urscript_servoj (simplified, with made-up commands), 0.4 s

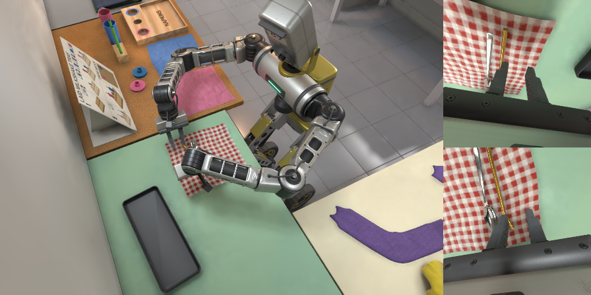R joints 83 26 -67 84 -89 90 -26, 509 -53 59, 5 35 -93, 99 -14 0, 30. L joints 90 27 -77 72 -77 89 -52, 529 85 60, -5 -36 -93, 99 -14 0, 30. Torso joints 238. Base. Camera 709 603 1022, -28 -48 -83, -85 53 -1
right: servoj([1.4462, 0.4608, -1.1724, 1.4583, -1.5596, 1.5695, -0.4503])
right: rq_move(185)
left: servoj([1.5676, 0.4752, -1.3448, 1.2549, -1.3501, 1.5582, -0.9115])
left: rq_move(186)
set_torso([0.238])
set_base([0.000, 0.000, 0.0000])

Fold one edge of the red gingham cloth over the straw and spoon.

right: servoj([1.4165, 0.4436, -1.1904, 1.3876, -1.5846, 1.5344, -0.5152])
left: servoj([1.5352, 0.4316, -1.3596, 1.1666, -1.3737, 1.5282, -0.9707])
set_base([0.000, 0.000, 0.0001])
